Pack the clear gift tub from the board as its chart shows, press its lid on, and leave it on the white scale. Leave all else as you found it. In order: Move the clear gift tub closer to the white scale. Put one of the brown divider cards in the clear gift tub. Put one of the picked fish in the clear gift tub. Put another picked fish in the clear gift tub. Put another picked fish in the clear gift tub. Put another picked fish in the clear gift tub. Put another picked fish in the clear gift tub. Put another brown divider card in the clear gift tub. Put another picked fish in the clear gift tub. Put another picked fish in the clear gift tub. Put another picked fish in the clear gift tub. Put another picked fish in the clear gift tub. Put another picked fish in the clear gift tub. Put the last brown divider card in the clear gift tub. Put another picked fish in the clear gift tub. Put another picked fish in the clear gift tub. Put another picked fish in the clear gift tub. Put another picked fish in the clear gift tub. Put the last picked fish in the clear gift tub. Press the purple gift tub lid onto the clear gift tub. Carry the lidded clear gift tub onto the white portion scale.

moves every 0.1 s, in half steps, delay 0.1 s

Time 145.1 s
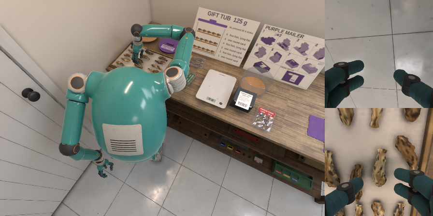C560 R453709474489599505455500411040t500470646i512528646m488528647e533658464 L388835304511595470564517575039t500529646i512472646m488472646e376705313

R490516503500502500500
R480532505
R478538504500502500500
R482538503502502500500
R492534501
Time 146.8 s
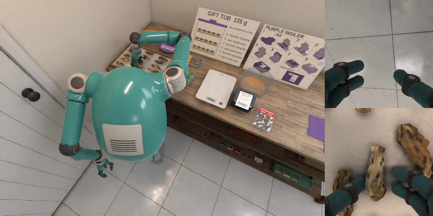C560 R448722475489599505453500412032t500475646i512526647m488524647e529665465 L388835304511595470564516575039t500529646i512472646m488472646e376705313

Rt500505500i500495500m500494500
Rt500505500i500495500m500494500
Rt500505500i500494500m500494500
R502498500t500505500i500494500m500494500
R502474500t500501500m500499500
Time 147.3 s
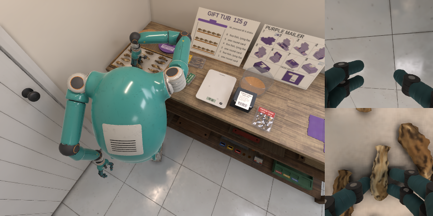C560 R448722475489599505453500412020t500482646i512521647m488517647e529665465 L388835304511595470564516575039t500529646i512472646m488472646e376705313

R506448500i500494499
R532438494500504498500t500499499i500494499m500500499
R565444485500510496500
R597462479500516494500t500505498i500499499m500496498
R616480474497518492500t500510497i500498499m500493498e595476459
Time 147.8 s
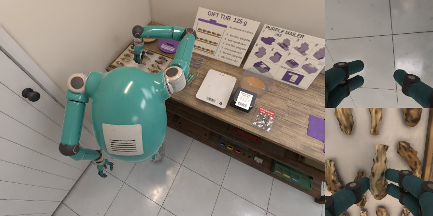C560 R455710473491599506450501414017t500481646i512515647m488516647e535659464 L388835304511595470564516575039t500529646i512472646m488472646e376705313

R626488473497520492500t500512496i500497498m500492497e606476444
R626486471499520492500t500510497i500494498m500492498
R624486473499520492500
R626490473497520490500
R626488471499520492500m500491497
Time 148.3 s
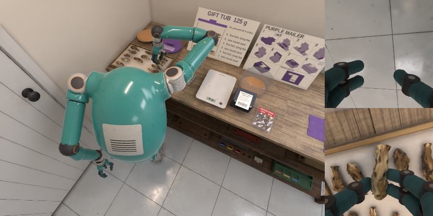C560 R488706467498600507435504424014t500484645i512516646m488516647e563653448 L388835304511595470564517575039t500529646i512472646m488472646e376705313

R624488471499520492500
R626488473499520492500
R626488473501520492500
R624488473501520492500
R624488473501520490500
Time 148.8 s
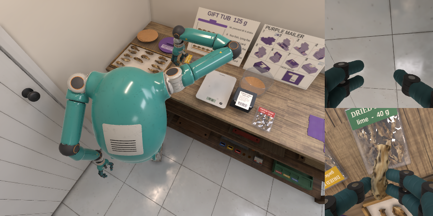C560 R527703458507599508421510439014t500484645i512516646m488515647e584647418 L388835304511595470564516575039t500529646i512472646m488472646e376705313

R624488473501520490500
R626486473503520492500e505474379
R626488473503520492500
R626488473503520492500
R624488471503520492500
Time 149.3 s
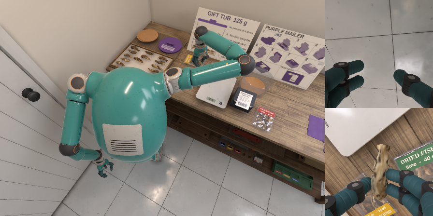C560 R561699451516598508412518455014t500484645i512516646m488515647e588639385 L388835304511595470564516575039t500529646i512472646m488472646e376706313

R622488473503520492500
R624488473505520492500e484492443
R626488473505518492500e487498453
R626488471505518492500e487496463
R624488471505520492500e490496475
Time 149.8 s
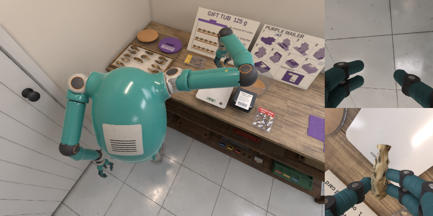C560 R595696444523597508407525472014t500484645i512516646m488515647e584636366 L388835304511595470564516575039t500529646i512472646m488472646e376706313

R624490473505520492500e495498484
R626494473505520490500e498500494
R626498473507520489500e502504502
R624500473507518491500e505506510
R622502473507518491500e509506517
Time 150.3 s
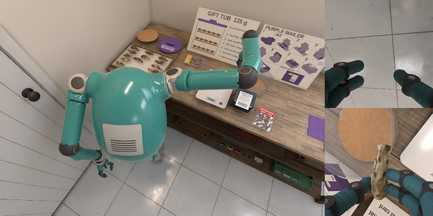C560 R630694437531595509406532492014t500484645i512516646m488515647e583636363 L388835304511595470564516575039t500529646i512472646m488472646e376706313

R613504476505516492500e512508525
R589502484505512492500e510508523
R561502490504510494500e507508520
R530500496
R508500501
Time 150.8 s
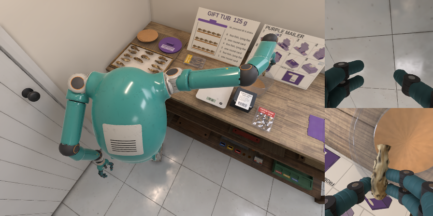C560 R654694432537592509407537505014t500484645i512516646m488515647e586638368 L388835304511595470564516575039t500529646i512472646m488472646e376706313

R500500500
R500500500
R500504500
R502524504502500498500
R502548506502502498500
R505562508502502498500
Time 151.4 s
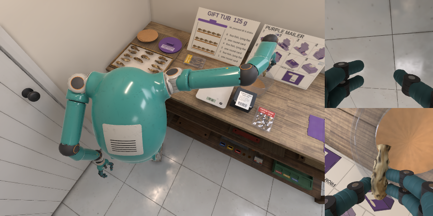C560 R654697432538592509408538505014t500484645i512516646m488515647e586638369 L388835304511595470564516575039t500529646i512472646m488472646e376705313

R505566510504502498500
R505562508
R504558506t500508497m500490496e507512514
R502546504502500498500
R502536504
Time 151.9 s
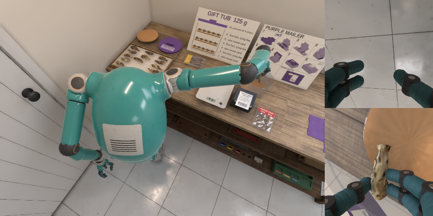C560 R656713434540591510408539507014t500484645i512516646m488515647e587640373 L388835304511595470564517575039t500529646i512472646m488472646e376705313

R502528500
R502524502
R500514502
hold
hold
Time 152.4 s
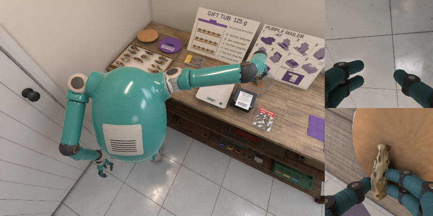C560 R656721435540591511409540507014t500484645i512516646m488515647e588641375 L388835304511595470564517575039t500529646i512472646m488472646e376705313

R500500500t500506498i500496499m500493497
Rt500502499i500499499m500498499
Rt500499500i500501500m500501500
Rt500498500i500502500m500502500
Rt500497500i500503500m500503500
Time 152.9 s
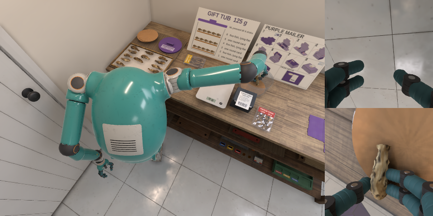C560 R656721435540591511409540507017t500482645i512517646m488516647e588641375 L388835304511595470564516575039t500529646i512472646m488472646e376705313

Rt500496500i500505500m500504500
Rt500493500i500507500m500508500
hold
hold
Rm500502500
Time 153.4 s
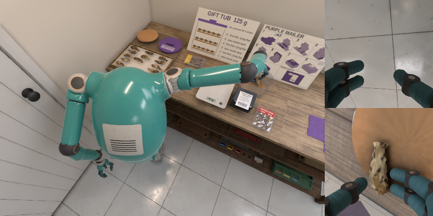C560 R656721435540591511409540507030t500476646i512523646m488523647e588641375 L388835304511595470564516575039t500529646i512472646m488472646e376705313

R500496500
R500476500
R500452498
R498428496
R492412495e492492474
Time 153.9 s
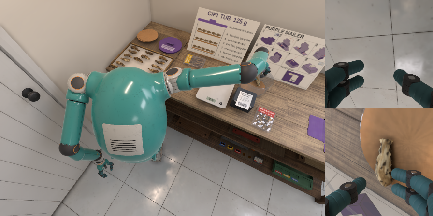C560 R656714435540591511409540507033t500474646i512524646m488525647e588640373 L388835304511595470564516575039t500529646i512472646m488472646e376705313

R478408498498498502500e490492473
R456416505496496502500e490490475
R419446520494490504500e488486475
R388480532492486507500e491488481
R376496535490484507500e493492488
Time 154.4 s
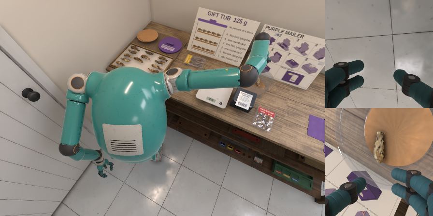C560 R646694436538592511408538503033t500474646i512524646m488525647e585637366 L388835304511595470564517575039t500529646i512472646m488472646e376705313

R372498537493482509500e496494496
R370502537493482509500e500498506
R370506537493482509500e505500516
R370510539493482509500e510504527
R370512537493482511500e513506537
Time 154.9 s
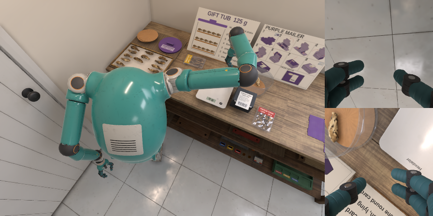C560 R608694446531595509407532483033t500474646i512524646m488525647e584635366 L388835304511595470564517575039t500529646i512472646m488472646e376705313

R372512537493482511500e513508547
R374512537493482509500e514508559
R372514537495482508500e515514571
R372514537495482508500e516522581
R372512537495482508500
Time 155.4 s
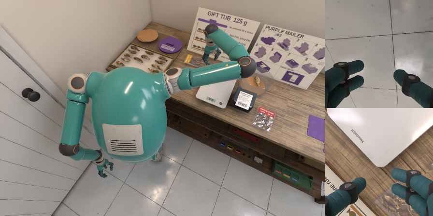C560 R573697455523597508409524466033t500474646i512524646m488525647e588638380 L388835304511595470564517575039t500529646i512472646m488472646e376705313

R374512537495482508500
R372514535495482508500
R372514535495482508500
R374512537497482508500
R374512537497480508500
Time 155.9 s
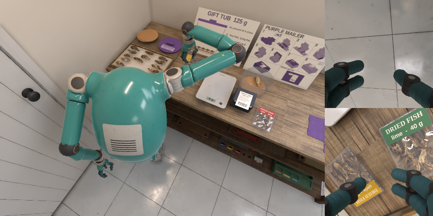C560 R538701465515599506415516450033t500474646i512524646m488525647e587645409 L388835304511595470564517575039t500529646i512472646m488472646e375706313

R374512537497480508500e446522616
R372512537497482508500e432516613
R372512535497482508500
R374512535499482508500
R374512537499482508500
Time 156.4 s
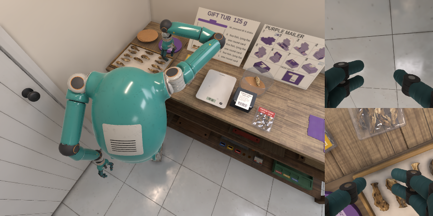C560 R503704474507600505424509435033t500474646i512524646m488525647e570651441 L388835304511595470564517575039t500529646i512472646m488472646e375705313

R374512537499480508500
R372514535499480510500
R372514535501482510500e400512555
R378512535501482508500
R384510534501482508500
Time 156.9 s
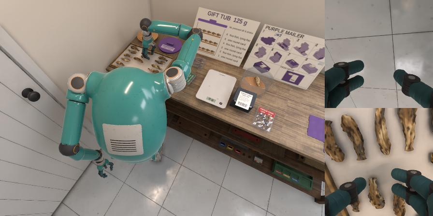C560 R469707484499600504436502423033t500474646i512524646m488525647e543657461 L388835304511595470564516575039t500529646i512472646m488472646e375706313

R410508527500486506500
R437506519502490506500
R469502510
hold
hold
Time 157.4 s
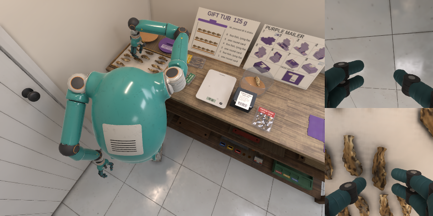C560 R451709489495600503444500417033t500474646i512524646m488525647e525659466 L388835304511595470564516575039t500529646i512472646m488472646e376705313

hold
hold
R490516503500502500500t500496500i500504500m500504500
R478534508
R478540508500502500500i500504500
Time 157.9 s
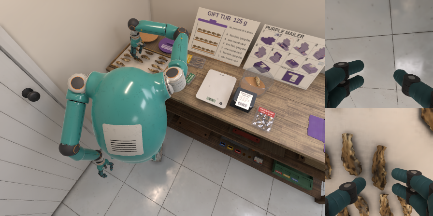C560 R449711489495600504443500418036t500473646i512526646m488526647e524660466 L388835304511595470564516575039t500529646i512472646m488472646e376705313

R486538505500502502500
R494534500t500499500
R498528500
R498526500
R500522500
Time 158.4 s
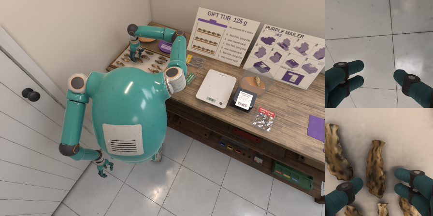C560 R446720490494600504442500418041t500470646i512529646m488529647e521665467 L388835304511595470564516575039t500529646i512472646m488472646e376706313

R500514500
hold
hold
Rt500505500i500496500m500495500
hold
Rt500505500m500495500
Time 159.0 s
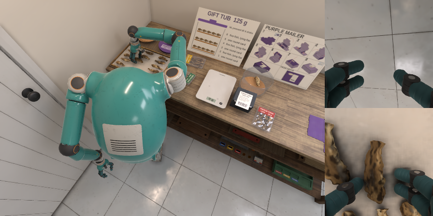C560 R446723490494600504442500418040t500471646i512529646m488528647e521667467 L388835304511595470564516575039t500529646i512472646m488472646e376705313

Rt500505500i500496500m500495500
Rt500505500i500496500m500495500
Rt500505500i500496500m500495500
Rt500505500i500496500m500495500
Rt500505500i500496500m500495500
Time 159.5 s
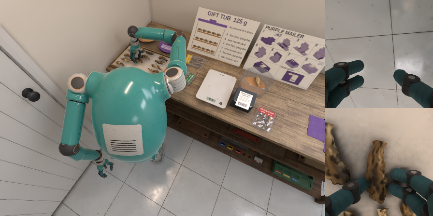C560 R446722490494600504442500418026t500478646i512524646m488520647e521667467 L388835304511595470564516575039t500529646i512472646m488472646e376706313

Rt500506500i500496500m500495500
Rt500506500i500496500m500495500
Rt500501499i500496500m500499499
Ri500496500m500500499
Rt500500499i500496500
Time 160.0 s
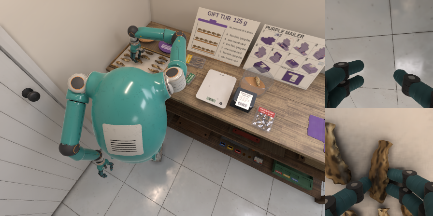C560 R446722490494600504442500418018t500482646i512519646m488516647e521666467 L388835304511595470564516575039t500529646i512472646m488472646e376706313

Ri500496500
Ri500496500
Ri500496500
Ri500495500
hold
